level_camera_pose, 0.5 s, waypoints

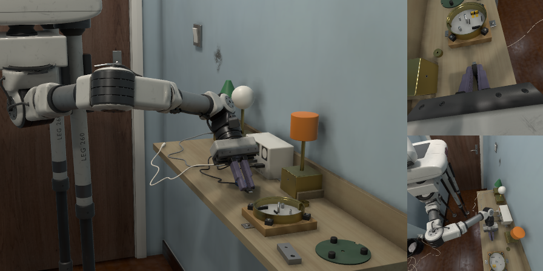R 108 480 1329, 29 71 -64, -92 1 -40, 12. Base. Camera 518, 0 26 97, 100 -1 0
R527620582529571436408501460012 B500500500

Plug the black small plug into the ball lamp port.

R526601591549571450428501431000
